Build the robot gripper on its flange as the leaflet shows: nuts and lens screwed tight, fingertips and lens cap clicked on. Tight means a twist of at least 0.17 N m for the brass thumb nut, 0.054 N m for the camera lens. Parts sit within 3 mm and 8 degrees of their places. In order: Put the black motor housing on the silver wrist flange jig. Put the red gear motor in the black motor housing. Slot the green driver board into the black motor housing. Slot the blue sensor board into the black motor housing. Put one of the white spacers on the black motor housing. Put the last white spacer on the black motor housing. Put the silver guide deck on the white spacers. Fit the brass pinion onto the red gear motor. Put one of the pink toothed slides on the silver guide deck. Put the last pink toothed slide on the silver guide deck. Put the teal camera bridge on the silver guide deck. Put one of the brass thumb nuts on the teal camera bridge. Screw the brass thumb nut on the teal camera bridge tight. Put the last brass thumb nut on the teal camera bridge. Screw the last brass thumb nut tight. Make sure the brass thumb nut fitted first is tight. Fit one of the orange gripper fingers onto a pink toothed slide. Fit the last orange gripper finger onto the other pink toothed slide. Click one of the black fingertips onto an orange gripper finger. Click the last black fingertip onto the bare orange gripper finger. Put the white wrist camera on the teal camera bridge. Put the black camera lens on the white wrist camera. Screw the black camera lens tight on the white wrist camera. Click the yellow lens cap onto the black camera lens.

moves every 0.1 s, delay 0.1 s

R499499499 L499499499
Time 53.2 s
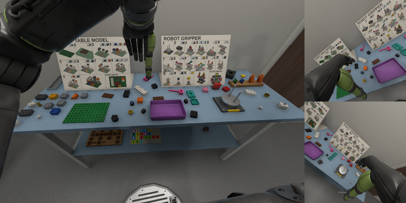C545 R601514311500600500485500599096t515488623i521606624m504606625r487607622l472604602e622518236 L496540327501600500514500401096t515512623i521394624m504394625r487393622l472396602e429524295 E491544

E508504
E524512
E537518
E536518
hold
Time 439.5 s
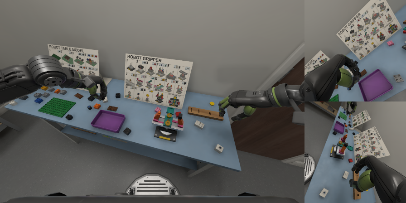C550 R575592306500600500423500564025t515527624i524567625m507567625r490540566l478539559e633551227 L447590334500600501458501409009t515464624i523440625m506440625r490458556l478458551e374547269 E500549

L549498490500533499500
L549500491500533500500
L548500490500533500500t502477491r500499500
L545499490500533499500
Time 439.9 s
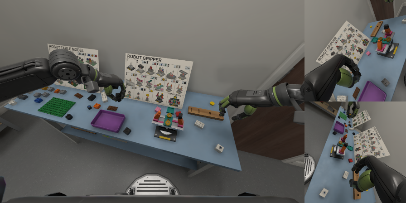C550 R575591306500600501423500564025t515527624i524567625m507567625r490540566l478539559e633551227 L468589330500600501419500441009t515464624i523440625m506440625r490458556l478458551e382547282 E500549

L542499491500533499500
L543499491500531499500e532502532
L547500490500529500500e537502533
L548499490500529500500e544503533
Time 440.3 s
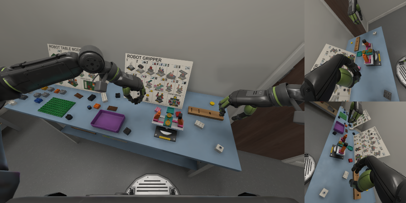C550 R575592306500600501423500564025t515527624i524567625m507567625r490540566l478539559e633551227 L488590325500600500401500485009t515464624i523440625m506440625r490457556l478458551e397549296 E500549

L547500490500530499500e547506530
L539503491500527499500
L529506493500522499500
L515511495500512499500
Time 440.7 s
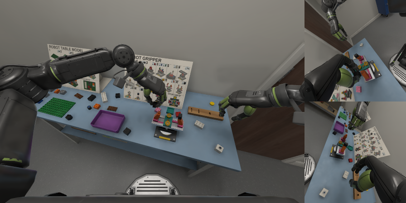C550 R575592305500600500423500564025t515527624i524567625m507567625r490540566l478539559e632551227 L507591321501600500404501527009t515464624i523440625m506440625r490457556l478458551e415552306 E500549

L505515497
L500512499
L499506499501500500500
L499502499
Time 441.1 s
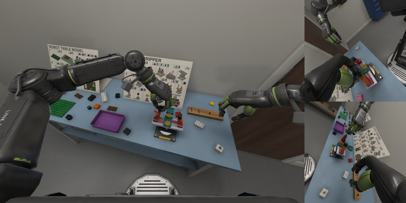C550 R575592305500600501423500564025t515527624i524567625m507567625r490540566l478539559e633551227 L510596321501600500406501533009t515465624i523440625m506440625r490457556l478458551e417555307 E500549

hold
hold
hold
hold
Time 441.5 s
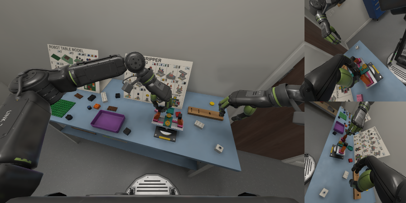C550 R575592305500600501423500564025t515527624i524567625m507567625r490540566l478539559e633551227 L510597321501600500406501533009t515465624i523440625m506440625r490457556l478458551e417555307 E500549

hold
hold
L498499499
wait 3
L497501499498500499500
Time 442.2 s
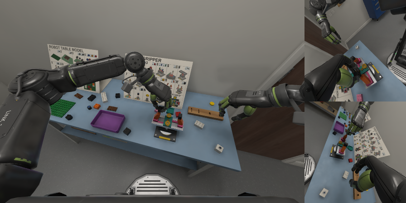C550 R575592305500600501423500564025t515527624i524567625m507567625r490540566l478539559e633551227 L509597321501600500406501533009t515465624i523440625m506440625r490457556l478458551e416555307 E500549

L496503499497500498500
L496503499498500498500
hold
L499500499499500499500
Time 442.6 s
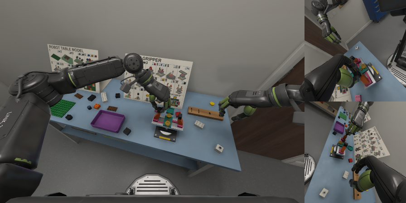C550 R575592305500600500423500564025t515527624i524567625m507567625r490540566l478539559e633551227 L509598321503600497406504533009t515465624i523440625m506440625r490457556l478458551e415557306 E500549

hold
L499499499500500500500
hold
hold
